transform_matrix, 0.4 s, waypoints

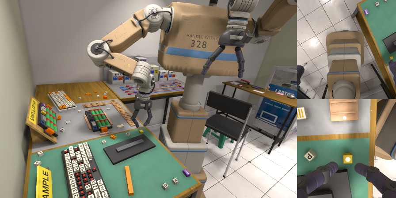R 141 -298 52, 0 0 -100, -34 94 0, 24, tips 0 -21 146, 0 20 147. L 282 -27 380, 0 0 -100, 0 -100 0, 126, tips 0 75 146, 0 -74 147. Base. Camera 827 -379 482, -91 14 -38, 10 99 11
right matrix: -0.939 -0.343 -0.001 0.141 -0.343 0.939 0.005 -0.298 -0.001 0.005 -1.000 0.052; gripper: 0.024; thumb: 0.000 -0.021 0.146; index: 0.000 0.020 0.147
left matrix: 1.000 0.000 -0.001 0.282 0.000 -1.000 0.002 -0.027 -0.001 -0.002 -1.000 0.380; gripper: 0.126; thumb: 0.000 0.075 0.146; index: 0.000 -0.074 0.147
base: 0.000 0.000 0.000

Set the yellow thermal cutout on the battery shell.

right matrix: -0.920 -0.392 -0.002 0.140 -0.392 0.920 0.000 -0.296 0.001 0.000 -1.000 0.019
left matrix: 1.000 0.000 -0.001 0.283 0.000 -1.000 0.001 -0.027 -0.001 -0.001 -1.000 0.380
